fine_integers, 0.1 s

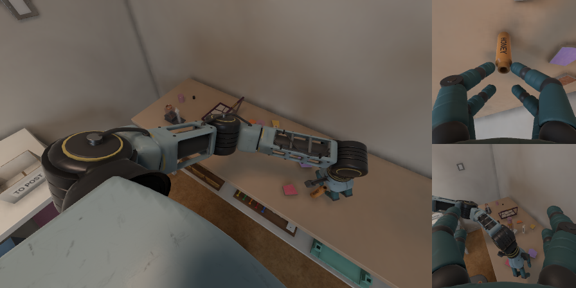R 447 -175 472, 25 95 -17, 96 -27 -12, 112, tips 19 -66 131, 19 66 131, -19 66 131, -19 -66 131. L 522 -105 93, 30 -22 -93, 59 81 0, 20, tips 19 16 131, 19 -20 131, -19 -20 131, -19 19 131. Base. Camera 109 47 621, 44 39 -81, 66 -75 0
44698,-17486,47236,-15797,-10811,-12148,11170,1857,-6591,13113,1857,6573,13120,-1857,6573,13120,-1857,-6577,13118,52165,-10462,9316,8643,26350,-1690,1967,1857,1631,13145,1857,-1957,13118,-1857,-1957,13118,-1857,1948,13118,0,0,0

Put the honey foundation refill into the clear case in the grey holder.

44699,-17489,47234,-15800,-10824,-12154,11170,1857,-6583,13117,1857,6567,13123,-1857,6567,13123,-1857,-6567,13123,52182,-10457,9351,8644,26348,-1692,1021,1857,1030,13145,1857,-1457,13118,-1857,-1457,13118,-1857,1449,13119,-1,-8,2
